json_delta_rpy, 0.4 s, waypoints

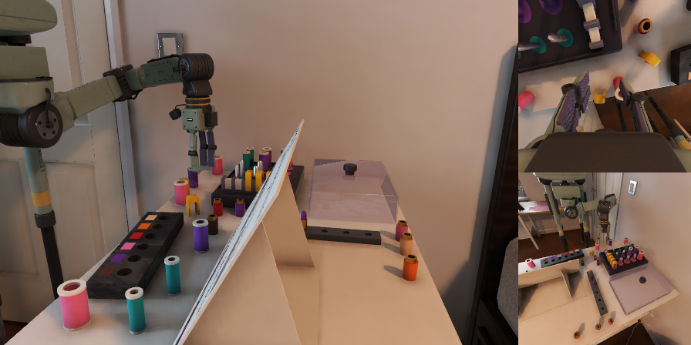R 590 164 109, 1 0 -100, -23 -97 0, 50. Base. Camera 925 -797 377, -18 94 -28, 98 18 -1

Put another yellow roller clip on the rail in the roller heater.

{"arm": {"position": {"x": -72.6, "y": 30.7, "z": -17.4}, "rotation": {"roll": -0.2, "pitch": 0.5, "yaw": -8.0}}, "base": {"forward": 0.2, "left": -0.1, "turn_left": 0.0}}
